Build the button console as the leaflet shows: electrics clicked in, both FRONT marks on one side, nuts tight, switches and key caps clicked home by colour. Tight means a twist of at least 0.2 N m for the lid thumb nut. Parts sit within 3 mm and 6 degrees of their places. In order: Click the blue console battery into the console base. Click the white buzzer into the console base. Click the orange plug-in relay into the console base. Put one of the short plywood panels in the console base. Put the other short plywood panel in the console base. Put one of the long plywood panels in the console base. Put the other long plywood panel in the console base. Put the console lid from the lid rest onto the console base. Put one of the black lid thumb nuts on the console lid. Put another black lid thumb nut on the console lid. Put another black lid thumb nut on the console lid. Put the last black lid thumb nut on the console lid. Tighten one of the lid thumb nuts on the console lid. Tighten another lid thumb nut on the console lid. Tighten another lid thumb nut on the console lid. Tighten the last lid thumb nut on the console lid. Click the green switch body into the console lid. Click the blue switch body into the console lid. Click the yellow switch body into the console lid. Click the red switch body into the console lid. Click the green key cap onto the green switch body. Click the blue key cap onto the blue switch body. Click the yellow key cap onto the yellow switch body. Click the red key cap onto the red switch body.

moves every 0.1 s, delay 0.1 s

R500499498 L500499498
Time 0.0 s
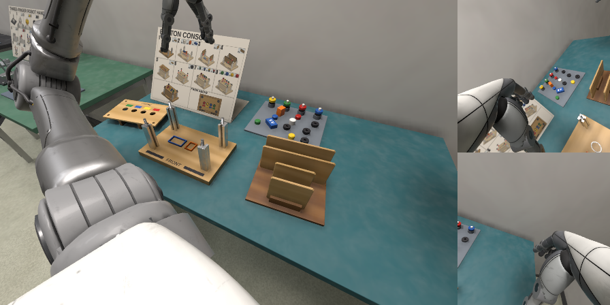C545 R600531324500600500577500564104t509490633i525612635m507613635r489613631e618505233 L474533379500600500423500436104t509510633i525388635m507387635r489387631e399548346 E550544

R500498498 L500497498
R500494498e499496502 L500494498e500495500
R500490498e499491502 L500489499e500491500
R499485498e500486502 L499485498e500486500
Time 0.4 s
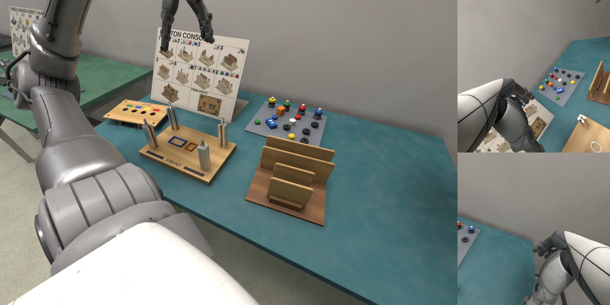C545 R600531324500600500577500564104t509490633i525612635m507613635r489613631e618506233 L474532379500600500423500436104t509510633i525388635m507387635r489387631e399548346 E550544

R500481498e500482502 L499481498e500482500
R500477499e499479502 L500477498e500477500
R500474499e498477502 L500473498e501474500
R500472498e498476502 L500472498e501474501
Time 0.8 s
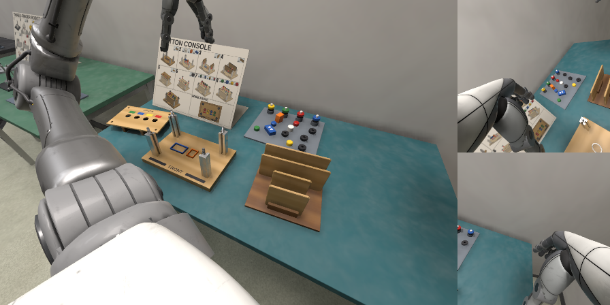C545 R600531324500600500577500564104t509490633i525612635m507613635r489613631e618506233 L474532379500600500423500436104t509510633i525388635m507387635r489387631e399549346 E550544

R500473498e499477502 L500474498e501475501
R500475498e499477502 L500475499e500476500
R499477499e499478502 L500476499e500476500
R499477498e499478502 L500476498e500477500
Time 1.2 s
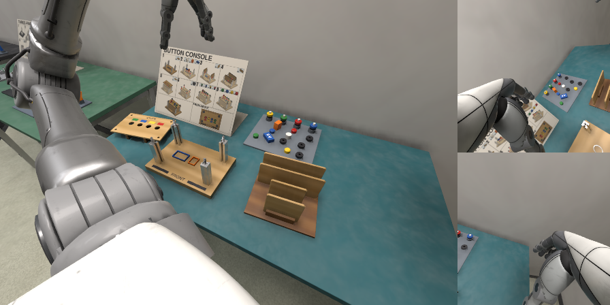C545 R600530324500600500577500564104t509490633i525612635m507613635r489613631e617506233 L474531379500600500423500436104t509510633i525388635m507387635r489387631e399548347 E550544

R500477498e499479502 L500476498e500478500
R500477498e499480501 L499477498e500479500
R500481498e500482502 L499481498e500481500
R500480498e500481502 L500480498e500480500
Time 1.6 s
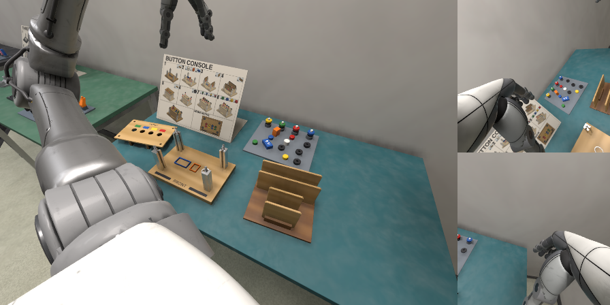C545 R600529324500600500577500564104t509490633i525612635m507613635r489613631e617504233 L474531379500600500423500436104t509510633i525388635m507387635r489387631e399546347 E550544

R500477498e499479502 L500477498e500478500
R500477498e499479502 L500477498e500478500
R499478498e499479502 L500477498e500478500
R499479498e500480502 L500478498e500479500
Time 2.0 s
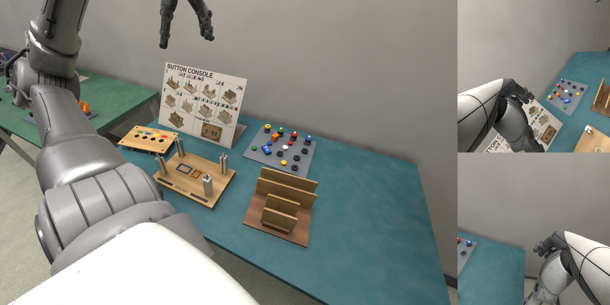C545 R600529324500600500577500564104t509490633i525612635m507613635r489613631e617506233 L474531379500600500423500436104t509510633i525388635m507387635r489387631e399548346 E550544

R500478498e500480502 L500478498e500479500
R500477498e499478502 L500477498e500477500
R500477498e499478502 L500477498e500477500
R500477498e499479502 L499477498e500478500
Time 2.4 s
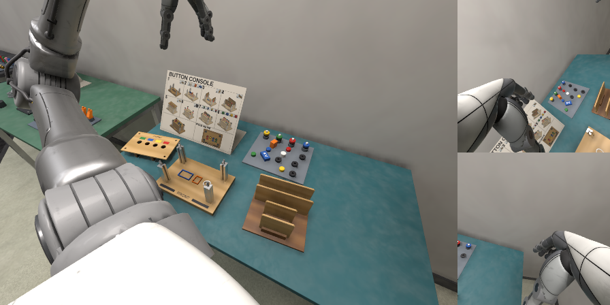C545 R600530324500600500577500564104t509490633i525612635m507613635r489613631e617505232 L474531379500600500423500436104t509510633i525388635m507387635r489387631e399546346 E550544

R500477498e499480502 L499477498e500478500
R500478498e499480502 L500478498e500479500
R500479498e499480502 L500478498e500479500
R500480498e499481502 L500479498e500480500
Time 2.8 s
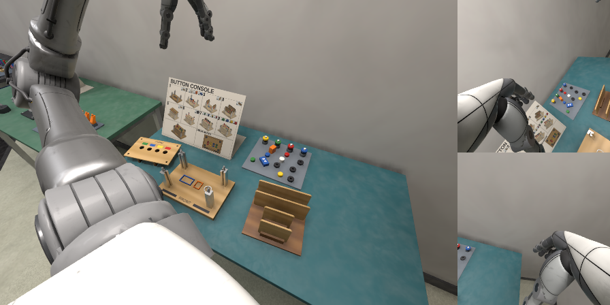C545 R600529324500600500577500564104t509490633i525612635m507613635r489613631e617504232 L474531379500600500423500436104t509510633i525388635m507387635r489387631e399546346 E550544

R499480498e499482502 L500480498e500481500
R499483498e500483502 L500483498e500483500
R500487498e502486502 L500487498e499486499
R500492498e501492502 L500492498
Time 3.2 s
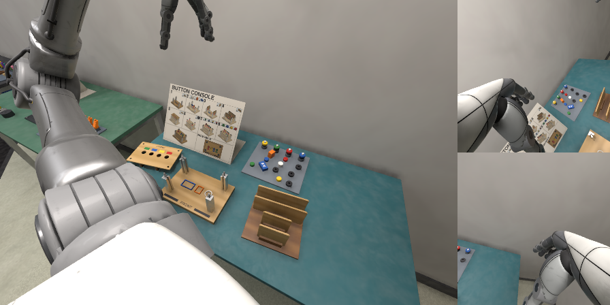C545 R600531324500600500577500564104t509490633i525612635m507613635r489613631e618505232 L474532379500600500423500436104t509510633i525388635m507387635r489387631e399547346 E550544

hold
hold
hold
R500499498
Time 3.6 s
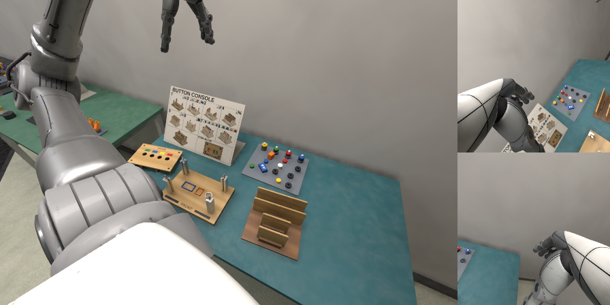C545 R600531324500600500577500564104t509490633i525612635m507613635r489613631e618505232 L474533379500600500423500436104t509510633i525388635m507387635r489387631e399548346 E550544

hold
B500502501
B502508507
B505518517
B508529527
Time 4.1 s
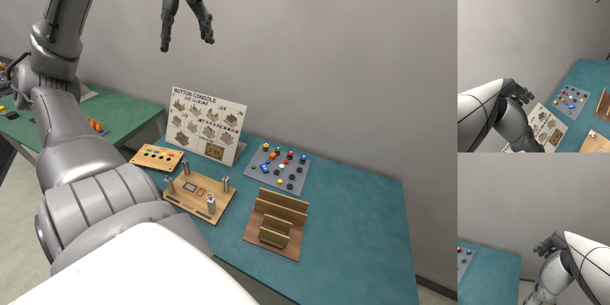C544 R600531325500600500577500564104t509490633i525612635m507613635r489613631e617506232 L474532379500600500423500436104t509510633i525388635m507387635r489387631e399548347 E550544

B509538536
B511546543
B512553549
B513556552
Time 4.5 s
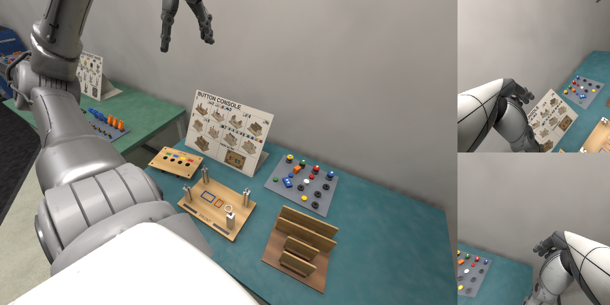C545 R600531325500600500577500564104t509490633i525612635m507613635r489613631e617505233 L474533379500600500423500436104t509510633i525388635m507387635r489387631e398548346 E550544

L498498497 B513558554
B513556553
B512553549
B511547544
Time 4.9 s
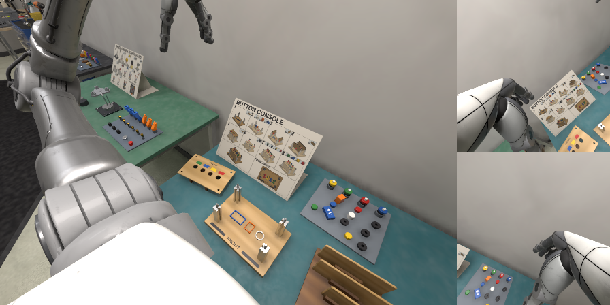C545 R600531324500600499577500564104t509490633i525612635m507613635r489613631e618505231 L474533378500600499423500436104t509510633i525388635m507387635r489387631e399548345 E550544

B509540537
B507531529
B505521519
B503509509
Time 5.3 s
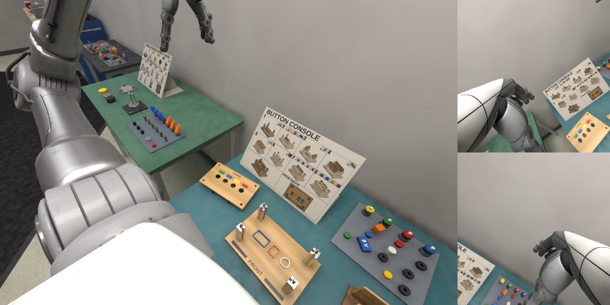C545 R601531323500600499577500564104t509490633i525612635m507613635r489613631e619505228 L474533378500600500423500436104t509510633i525388635m507387635r489387631e401548344 E550544

hold
hold
hold
hold
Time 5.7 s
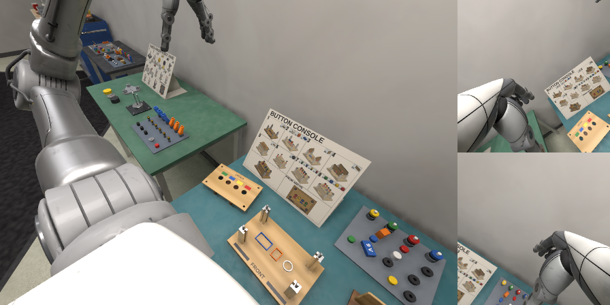C544 R601531324500600500577500564104t509490633i525612635m507613635r489613631e617506233 L474532378500600500423500436104t509510633i525388635m507387635r489387631e398548347 E550544

hold
hold
hold
hold
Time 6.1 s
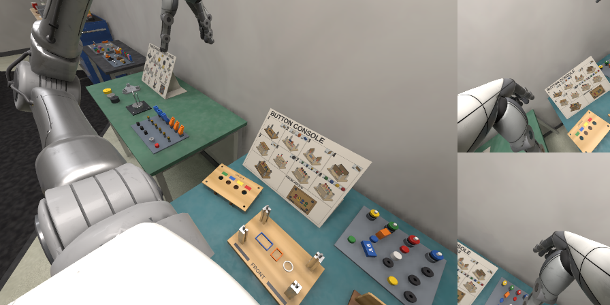C545 R600531324500600499577500564104t509490633i525612635m507613635r489613631e618505232 L474533379500600499423500436104t509510633i525388635m507387635r489387631e399548346 E550544

hold
hold
hold
Rr500493501
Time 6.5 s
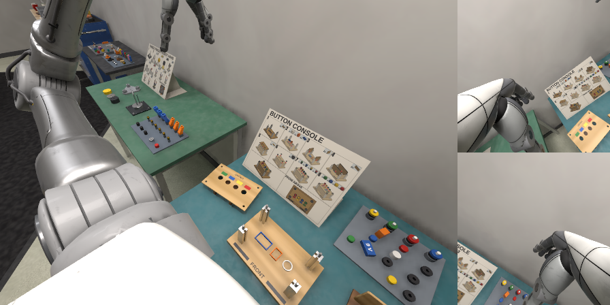C545 R600531324500600500577500564104t509490633i525612635m507613635r489613631e618505233 L474532379500600500423500436104t509510633i525388635m507387635r489387631e399548346 E550544

Rr499465497
Ri501500500r500435471
Rr500443448
Rr503471447
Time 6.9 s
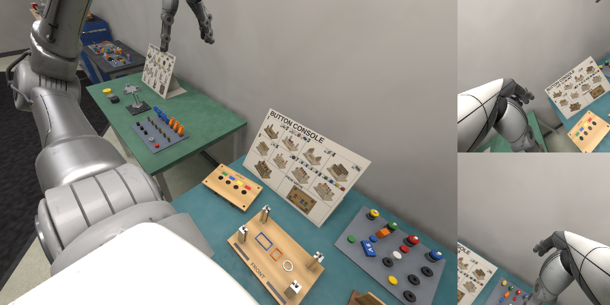C545 R600531324500600500577500564104t509490633i526612635m507613635r488549603e618505232 L474532379500600500423500436104t509510633i525388635m507387635r489387631e399548346 E550544

Rr501494473
Rr501499492
Rr500500496
hold
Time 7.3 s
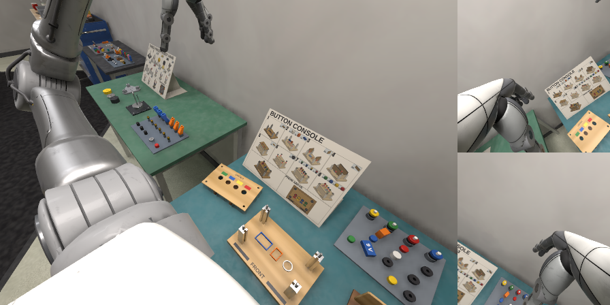C545 R600531324500600500577500564104t509490633i526612635m507613635r490543574e618505232 L474532379500600500423500436104t509510633i525388635m507387635r489387631e399548346 E550544

R498501499501499501500
R494505502502498504500r500500499
R489510506504497507500e503509503
R484514510505496511500e504512503
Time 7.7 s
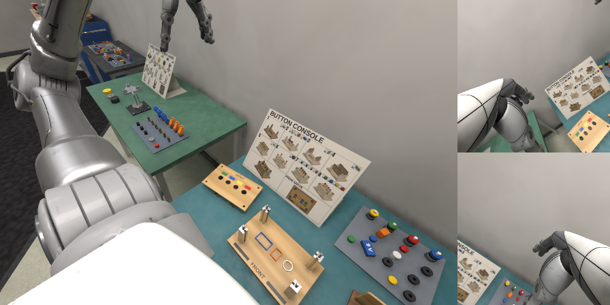C545 R598534326495600502575502566104t509490633i526612635m507613635r489544572e619508233 L474532379500600500423500436104t509510633i525388635m507387635r489387631e399548346 E550544

R479516513507496515500e505516504
R474518514509495519500e507521504
R468518515510495523500e509525502
R463516515511496528500e509527502
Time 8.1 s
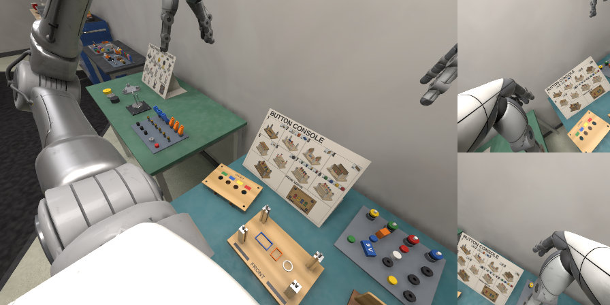C545 R588540332474596510570511571104t509490633i526612635m506613635r489544572e621513233 L474532379500600500423500436104t509510633i525388635m507387635r489387631e399548346 E550544

R460512515512497532500e510532501
R458506514512499537500e510539502
R459498513512501542500e510541500
R464490512512503546500e510544497
